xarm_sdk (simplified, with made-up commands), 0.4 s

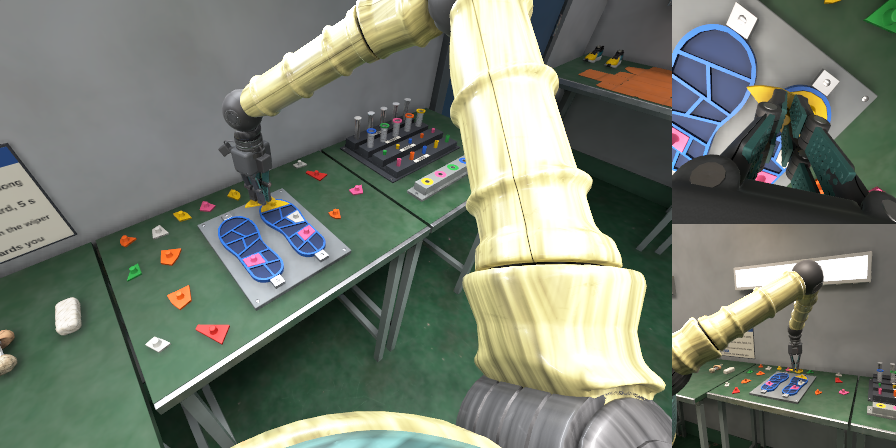R 806 -247 943, -1 0 -100, 39 -92 -1, 7. Base. Camera 120 -46 1482, 61 -39 -69, -54 -84 0
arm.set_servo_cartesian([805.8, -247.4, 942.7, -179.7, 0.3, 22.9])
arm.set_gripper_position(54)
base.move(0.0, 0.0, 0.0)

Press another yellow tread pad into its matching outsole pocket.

arm.set_servo_cartesian([804.1, -160.7, 932.2, -179.7, 0.2, 54.7])
arm.set_gripper_position(2)
